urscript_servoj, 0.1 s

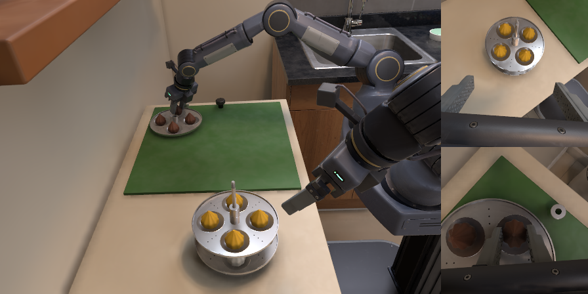R joints -1 62 -17 51 -29 47 53, 715 -339 47, 32 -31 -90, -69 -72 0, 32. L joints 20 -8 -12 102 17 66 -82, 382 370 283, 44 -36 -82, -64 -77 0, 110. Torso joints 534. Base. Camera 496 783 659, 5 -81 -58, -100 -2 -6
servoj([-0.0213, 1.0800, -0.2891, 0.8966, -0.4997, 0.8203, 0.9209]) # right
rq_move(180) # right
servoj([0.3560, -0.1335, -0.2139, 1.7739, 0.2938, 1.1536, -1.4260]) # left
rq_move(0) # left
set_torso([0.534])
set_base([0.000, 0.000, 0.0000])

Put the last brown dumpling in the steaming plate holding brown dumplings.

servoj([-0.0172, 1.0936, -0.2912, 0.8934, -0.4994, 0.8108, 0.9243]) # right
rq_move(145) # right
set_base([0.000, 0.000, 0.0001])
